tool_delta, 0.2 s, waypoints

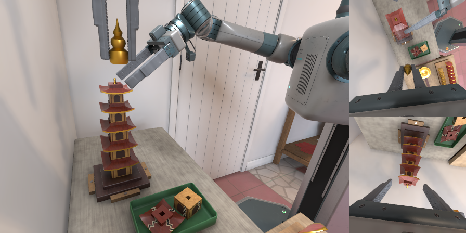R -124 76 467, -68 64 -34, 45 0 -89, 110. L -85 7 280, 1 100 0, 97 0 25, 26. Base. Camera 396, 2 35 93, 100 -6 0

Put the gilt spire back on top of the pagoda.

R540488456501500500500 L559492480501500502474 B500500500
